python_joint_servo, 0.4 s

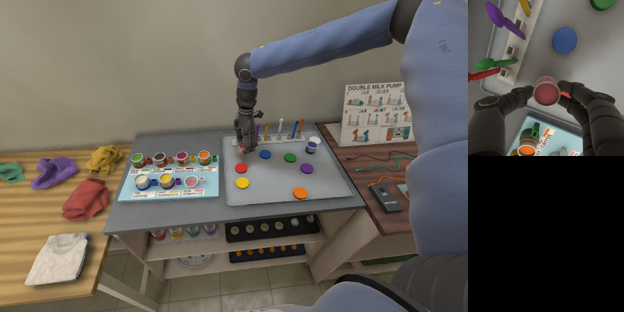R joints 106 37 -124 101 -64 8 -38, 779 -248 83, 1 1 -100, -98 -18 -1, 41, tips 0 -33 176, 15 31 178, -15 31 178. Torso joints 764. Base. Head -15 46. Camera 136 -28 721, 67 -18 -72, -26 -97 0
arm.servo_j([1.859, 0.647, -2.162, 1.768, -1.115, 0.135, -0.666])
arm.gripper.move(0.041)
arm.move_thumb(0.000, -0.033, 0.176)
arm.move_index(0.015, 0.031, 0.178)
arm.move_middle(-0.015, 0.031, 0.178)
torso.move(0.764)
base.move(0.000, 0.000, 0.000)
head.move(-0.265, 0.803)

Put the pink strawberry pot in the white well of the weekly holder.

arm.servo_j([1.878, 0.573, -2.093, 1.845, -1.166, 0.146, -0.393])
arm.gripper.move(0.026)
arm.move_thumb(0.000, -0.022, 0.173)
arm.move_index(0.015, 0.022, 0.176)
arm.move_middle(-0.015, 0.021, 0.176)
